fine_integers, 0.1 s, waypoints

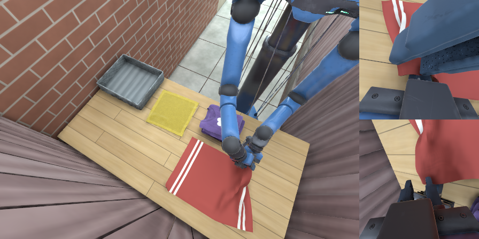R 553 126 119, -6 61 -79, -1 -79 -61, 28. L 563 119 47, 80 1 -60, 1 -100 0, 2. Base. Camera 828 -82 977, -34 -23 -91, -50 86 -3
55320,12646,11913,-24789,-84,796,2822,56287,11933,4670,-28059,-74,-14013,205,0,0,0

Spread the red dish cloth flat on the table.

55377,12418,12202,-24855,-127,793,2822,56137,12271,4760,-27956,351,-13868,448,60,-1,0
